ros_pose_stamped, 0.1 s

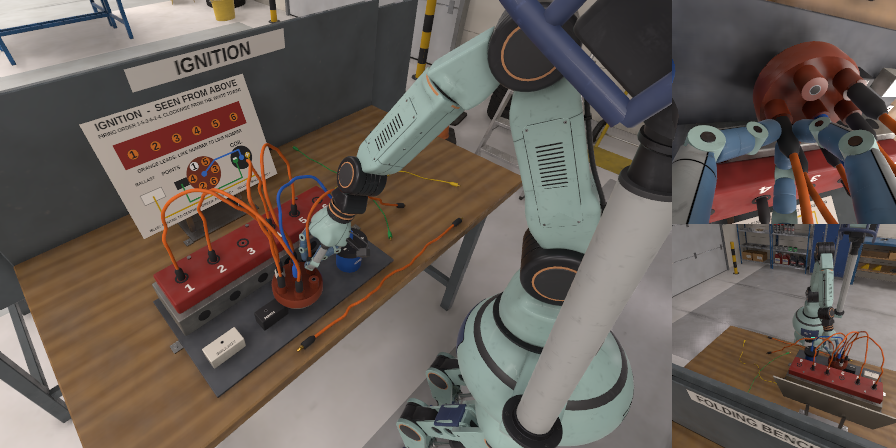R 413 158 959, 30 29 -91, 43 81 40, 11, tips 0 -11 143, 10 11 146, -12 8 147. Base. Camera 31 580 1621, 43 -58 -69, -80 -60 1
pose: {position: {x: 0.4133, y: 0.1581, z: 0.9594}, orientation: {x: 0.249, y: 0.945, z: 0.184, w: 0.109}}
gripper: {position: 0.0110}
thumb: {thumb_x: 0.0000, thumb_y: -0.0114, thumb_z: 0.1434}
index: {index_x: 0.0103, index_y: 0.0105, index_z: 0.1463}
middle: {middle_x: -0.0121, middle_y: 0.0078, middle_z: 0.1474}
base: {forward: 0.0000, left: 0.0000, turn_left: 0.000}

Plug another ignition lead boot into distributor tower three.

pose: {position: {x: 0.4142, y: 0.1601, z: 0.9589}, orientation: {x: 0.249, y: 0.945, z: 0.182, w: 0.106}}
gripper: {position: 0.0000}
thumb: {thumb_x: 0.0000, thumb_y: -0.0017, thumb_z: 0.1390}
index: {index_x: -0.0077, index_y: -0.0041, index_z: 0.1343}
middle: {middle_x: 0.0088, middle_y: -0.0051, middle_z: 0.1340}
base: {forward: 0.0002, left: 0.0000, turn_left: 0.000}
